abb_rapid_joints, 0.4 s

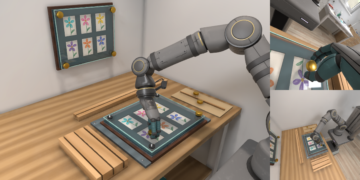R joints 24 46 46 91 -3 79 -128, 406 122 48, 0 0 -100, -86 52 0, 31, tips 13 17 104, 20 61 105, 5 61 105. Torso joints 533. Base. Camera 12 585 511, 64 -62 -45, -68 -73 2
MoveAbsJ [23.9,45.6,46.2,91.2,-3.3,79.4,-128.1], vmax, fine, tool0;
g_MoveTo 31.0;
Set_thumb [12.7,17.2,104.3];
Set_index [20.0,60.9,104.9];
Set_middle [5.4,60.7,105.2];
Set_torso [533.1];
Set_base [0.0,0.0,0.0];

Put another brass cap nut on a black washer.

g_MoveTo 18.4;
Set_thumb [12.7,22.9,104.3];
Set_index [20.0,55.4,104.9];
Set_middle [5.4,52.9,105.2];
Set_base [0.0,-0.1,0.0];
